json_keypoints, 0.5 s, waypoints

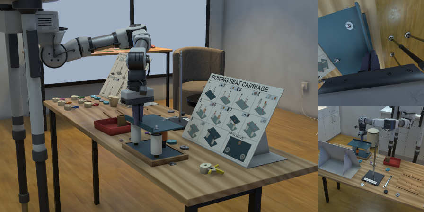R 416 -409 134, 2 1 -100, -100 2 -2, 5. Base. Camera -299 -1731 539, 51 83 -23, 85 -52 0
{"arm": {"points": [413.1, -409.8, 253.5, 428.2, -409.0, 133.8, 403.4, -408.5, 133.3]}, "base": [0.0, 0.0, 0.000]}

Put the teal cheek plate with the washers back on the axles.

{"arm": {"points": [412.6, -409.8, 252.5, 437.7, -409.2, 133.1, 394.0, -408.3, 132.0]}, "base": [-0.1, 0.3, 0.000]}
